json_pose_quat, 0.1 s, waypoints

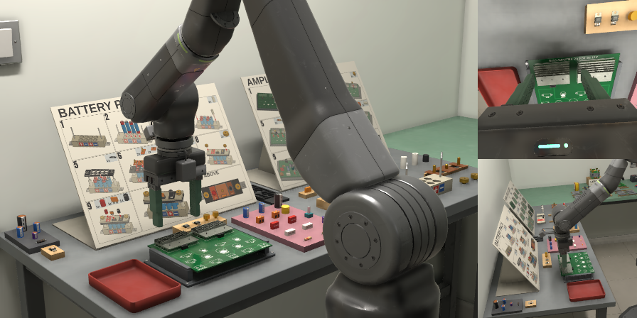R 559 -143 71, 1 0 -100, -20 -98 0, 76. Base. Camera -312 769 529, 60 -76 -27, -79 -62 -1
{"arm": {"position": [0.559, -0.143, 0.071], "rotation": [0.002, -0.995, 0.099, -0.004], "gripper": 0.076}, "base": [0.000, 0.000, 0.000]}

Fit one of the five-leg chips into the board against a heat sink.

{"arm": {"position": [0.585, -0.181, 0.073], "rotation": [0.000, -0.995, 0.098, -0.004]}}
